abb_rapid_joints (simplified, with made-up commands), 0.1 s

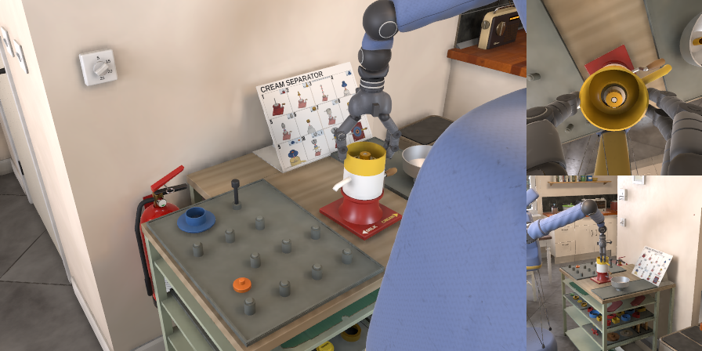R joints 122 35 -123 114 -67 17 -90, 704 -184 216, 1 0 -100, -26 -97 -1, 102, tips 0 -64 177, 15 60 178, -15 60 178. Torso joints 664. Base. Camera -289 521 849, 80 -33 -51, -39 -92 -3
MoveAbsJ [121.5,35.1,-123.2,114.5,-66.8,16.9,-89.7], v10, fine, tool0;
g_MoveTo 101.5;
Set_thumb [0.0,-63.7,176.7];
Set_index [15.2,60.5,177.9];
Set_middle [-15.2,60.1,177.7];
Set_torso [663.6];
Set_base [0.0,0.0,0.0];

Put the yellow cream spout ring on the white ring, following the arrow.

MoveAbsJ [121.5,35.3,-123.2,114.5,-66.6,16.8,-89.7], v10, fine, tool0;
g_MoveTo 108.6;
Set_thumb [0.0,-68.3,176.5];
Set_index [15.2,64.3,177.7];
Set_middle [-15.2,63.8,177.5];
